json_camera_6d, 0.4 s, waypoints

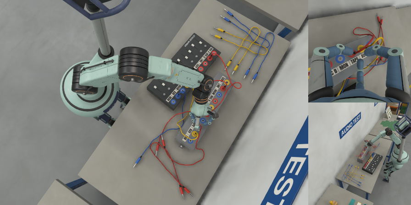R 227 117 1130, 7 82 56, -99 12 -5, 28, tips 0 -25 131, 18 10 131, -16 11 131. Base. Camera 2143, 0 -21 -98
{"arm": {"position": [0.227, 0.117, 1.130], "rotation": [0.106, 0.555, -0.825, -0.992, 0.119, -0.047], "gripper": 0.028, "thumb": [0.000, -0.025, 0.131], "index": [0.018, 0.010, 0.131], "middle": [-0.016, 0.011, 0.131]}, "base": [0.000, 0.000, 0.000]}

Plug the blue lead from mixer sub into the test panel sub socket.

{"arm": {"position": [0.228, 0.112, 1.056], "rotation": [0.106, 0.556, -0.824, -0.992, 0.119, -0.048], "gripper": 0.030, "thumb": [0.000, -0.023, 0.133], "index": [0.020, 0.012, 0.132], "middle": [-0.019, 0.012, 0.133]}, "base": [0.000, 0.000, 0.000]}
